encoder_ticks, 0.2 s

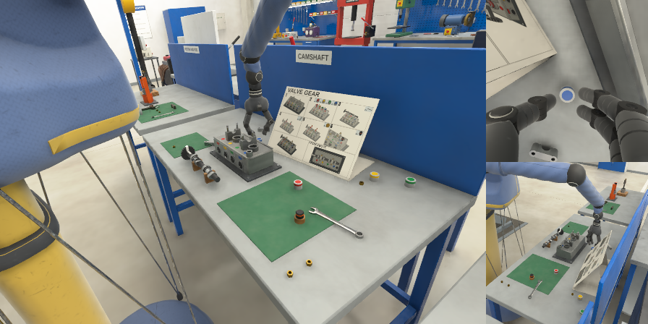R joints 91 9 -128 79 -53 7 29, 819 -1 61, 0 0 -100, -68 73 0, 32, tips 0 -28 176, 15 27 178, -15 27 178. Torso joints 883. Camera -130 -714 539, 66 58 -47, 62 -78 -10
3085,2152,590,2950,1447,2128,2383,32,0,-28,176,15,27,178,-15,27,178,883

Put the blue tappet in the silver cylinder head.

3057,2149,595,2926,1449,2116,2367,27,0,-24,176,15,23,178,-15,23,178,884
